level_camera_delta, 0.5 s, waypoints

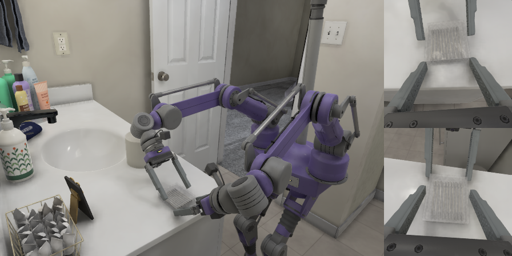R -32 472 642, 52 64 -57, -74 0 -67, 80. L 8 495 598, -53 62 58, 74 0 68, 77. Camera 509, 1 38 92, 100 -3 0

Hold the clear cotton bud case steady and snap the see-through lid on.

R500496501 L500500500500500500497
